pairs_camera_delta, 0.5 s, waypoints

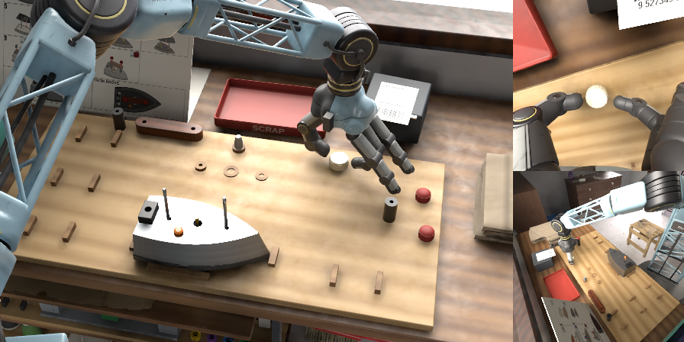R 160 -23 1513, 3 71 70, 85 35 -40, 47, tips 0 -37 158, 30 124 157, 0 34 160, -30 124 157. Base. Camera 1088, -2 -71 -71

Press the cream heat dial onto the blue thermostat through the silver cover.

position x=+0 y=+0 z=+0 rotation rx=-0.4 ry=-0.2 rz=+0.2 grip=-11 thumb thumb_x=+0 thumb_y=+5 thumb_z=+0 index index_x=+0 index_y=+0 index_z=+0 middle middle_x=+0 middle_y=-8 middle_z=+0 ring ring_x=+0 ring_y=+0 ring_z=+0 | base forward=-1 left=+0 turn_left=+0.0
